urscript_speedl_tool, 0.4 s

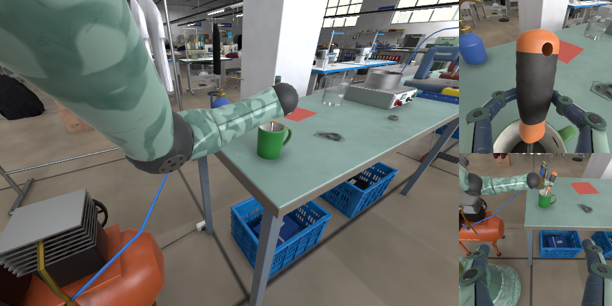R 297 -24 31, -41 51 76, 85 -9 52, 83, tips 0 -50 96, 0 49 97. L 133 168 518, 17 37 91, 98 -1 -18, 26, tips 0 17 95, 0 -20 96. Camera 1160, 0 54 84, 100 0 0

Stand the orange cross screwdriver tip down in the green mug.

speedl(in_tool([0.000, 0.000, 0.000, 0.00, 0.00, 0.00]), a=5) # right
rq_move(0) # right
set_thumb([0.000, 0.000, 0.000]) # right
set_index([0.000, 0.000, 0.000]) # right
speedl(in_tool([0.000, 0.000, 0.000, 0.00, 0.00, 0.00]), a=5) # left
rq_move(117) # left
set_thumb([0.000, 0.081, 0.024]) # left
set_index([0.000, -0.108, 0.044]) # left
